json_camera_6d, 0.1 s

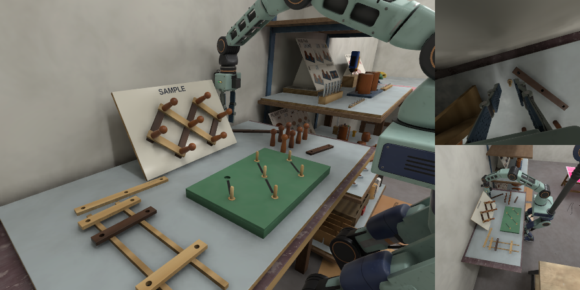R 42 -110 1042, 0 93 36, 66 -27 70, 36. Base. Camera 1073, 0 -93 -36
{"arm": {"position": [0.042, -0.110, 1.042], "rotation": [-0.750, -0.233, 0.619, 0.662, -0.271, 0.699], "gripper": 0.036}, "base": [0.000, 0.000, 0.000]}

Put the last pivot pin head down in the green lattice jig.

{"arm": {"position": [0.042, -0.105, 1.044], "rotation": [-0.751, -0.242, 0.614, 0.660, -0.267, 0.702], "gripper": 0.036}, "base": [0.000, 0.000, 0.000]}
